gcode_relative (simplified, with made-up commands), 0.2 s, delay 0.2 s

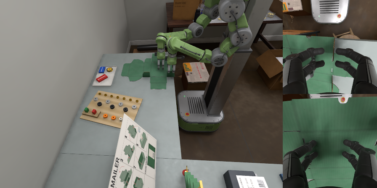R 424 -26 16, 1 0 -100, 1 100 0, 70, tips 18 -43 145, 18 43 145, -18 43 145, -18 -43 145. L 349 103 72, 1 -15 -99, 0 99 -15, 25, tips 18 21 131, 18 -21 131, -18 -21 131, -18 22 131. Base. Camera 450 1085 852, 11 -67 -73, -99 -7 -8

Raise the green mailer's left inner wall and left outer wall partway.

T1 G91 G1 X0.0 Y0.0 Z0.0 A0.0 B0.0 C0.0 S72.0
T2 G91 G1 X22.5 Y34.8 Z-9.0 A0.0 B0.0 C0.0 S26.0
